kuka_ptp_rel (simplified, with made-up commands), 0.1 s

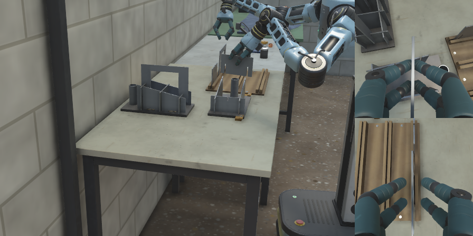R joints 61 48 -32 71 87 -105 21, 550 -323 200, 5 47 -88, 99 -10 0, 21, tips 19 -19 131, 19 19 131, -19 19 131, -19 -19 131. L joints 37 49 -33 135 47 -92 129, 476 162 189, 58 -18 -80, -31 -95 -1, 0, tips 18 5 130, 19 -8 130, -19 -8 129, -19 6 130. Torso joints 700. Base. Camera 452 1984 597, 13 -93 -35, -99 -14 1

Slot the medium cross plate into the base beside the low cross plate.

R: GRIP(21.8)
L: PTP_REL {A1 -1.36, A2 0.59, A3 0.11, A4 -0.86, A5 -1.80, A6 0.77, A7 1.40}
